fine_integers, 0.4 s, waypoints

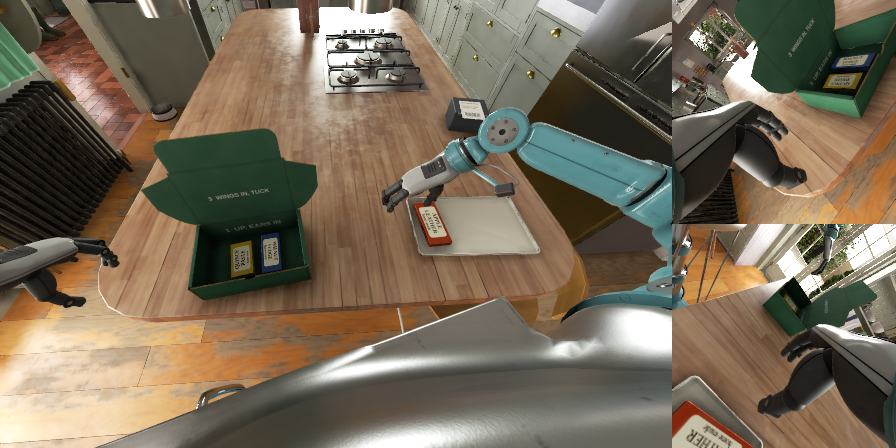R 389 -293 1045, 17 -3 -98, 18 98 0, 74, tips 15 2 124, 21 91 126, 4 91 126. L 398 342 1058, 0 0 -100, -87 50 0, 60, tips 15 -9 124, 21 -84 125, 4 -84 126. Base. Head -18 55. Camera 102 -22 1475, 55 -18 -82, -31 -95 0
38926,-29253,104549,2712,29560,-250,7403,1507,184,12442,2079,9077,12554,406,9098,12551,39839,34225,105759,-15743,27173,-25,5976,1472,-949,12410,2067,-8426,12544,396,-8424,12565,0,0,0,-3158,9588

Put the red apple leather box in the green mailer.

38689,-38251,102614,3028,29529,-230,7369,1561,199,12435,2074,9098,12552,410,9043,12553,39848,34226,105758,-15743,27170,-7,6007,1478,-924,12409,2063,-8448,12545,400,-8444,12567,-3,13,0,-3155,9588
